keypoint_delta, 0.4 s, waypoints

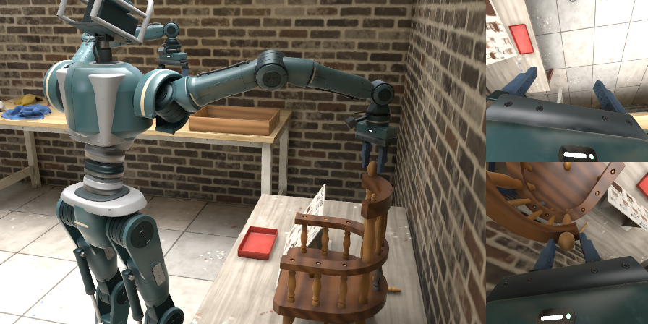R 369 431 1242, -1 100 -1, -54 0 84, 46. L -281 298 1895, 0 100 0, -83 0 56, 110. Base. Camera 965, 0 32 95, 100 0 0

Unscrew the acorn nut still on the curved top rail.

R499512499480501536523500468 L500500500 B500500500
